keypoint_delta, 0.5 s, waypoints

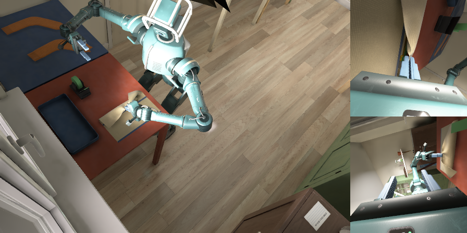R -312 1060 995, 68 -1 -73, 0 100 -1, 66. L -79 1278 805, -53 64 55, -45 -77 46, 2. Base. Camera 1331, 14 85 51, 99 -16 0

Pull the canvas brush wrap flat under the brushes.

R500500500 L509523489488475513499502501 B500500500
